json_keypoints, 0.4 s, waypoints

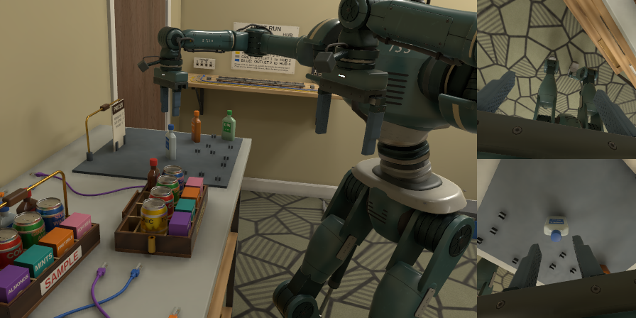R 398 -510 982, 1 1 -100, 26 -97 0, 45. L 321 145 1092, 0 0 -100, 0 -100 0, 110. Base. Camera 836 671 1304, -47 -81 -35, -87 48 6
{"right": {"points": [397.2, -510.2, 1101.6, 390.0, -478.3, 981.7, 406.8, -540.8, 981.6]}, "left": {"points": [321.4, 145.5, 1212.1, 321.4, 80.2, 1092.3, 321.2, 210.2, 1092.0]}, "base": [0.0, 0.0, 0.000]}

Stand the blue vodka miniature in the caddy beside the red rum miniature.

{"right": {"points": [396.0, -508.4, 1069.0, 388.2, -479.9, 949.1, 402.9, -536.8, 949.0]}, "left": {"points": [321.4, 145.4, 1212.2, 321.4, 80.2, 1092.3, 321.2, 210.2, 1092.1]}}
